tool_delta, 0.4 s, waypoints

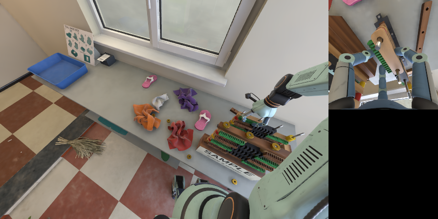R 475 562 297, -2 100 -4, 100 3 6, 48, tips 0 -30 146, 33 18 147, -26 12 145. Base. Camera 774, 0 84 55, 100 0 0

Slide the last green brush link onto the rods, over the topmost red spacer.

R500500502500500500500t500499500i501501501m499500500 B500500500
